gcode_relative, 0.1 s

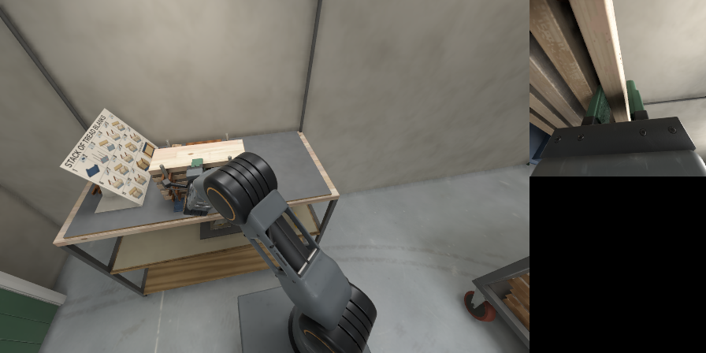R 613 284 218, 100 -1 -1, 1 0 100, 28. Base. Head -12 46. Camera 19 150 727, 68 -14 -72, -20 -98 0

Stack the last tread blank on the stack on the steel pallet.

G91 G1 X-4.5 Y0.1 Z-0.4 A0.0 B0.0 C0.0 S27.8
